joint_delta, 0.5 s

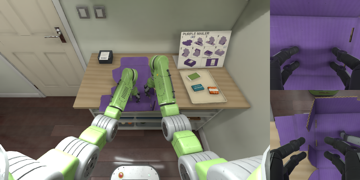R joints -9 15 40 59 120 148 37, 571 -118 109, 1 0 -100, -3 100 0, 40, tips 18 -28 146, 18 28 146, -18 28 146, -18 -28 146. L joints -19 28 12 60 137 124 68, 577 30 18, 1 0 -100, -4 100 -1, 70, tips 19 43 147, 18 -43 147, -18 -43 146, -18 43 147. Torso joints 739. Base. Head 0 53. Camera 104 0 758, 60 0 -80, 0 -100 0

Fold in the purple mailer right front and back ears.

R507617408425544448534518t500491500i500509500m500509500r500491500 L499504487489510478511507t500500500i500493500m500500500r500501500 B500500500
